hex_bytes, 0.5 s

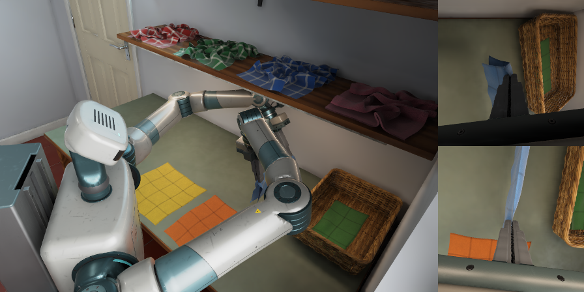R 174 718 817, 23 97 7, 73 -12 -67, 2. L 307 720 967, 48 77 -42, 57 -64 -52, 2. Base. Camera 1647, 2 58 81, 100 -4 0

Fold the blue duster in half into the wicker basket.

81A8537E67EA835802FFF80685780D7B4823803FFF800800800
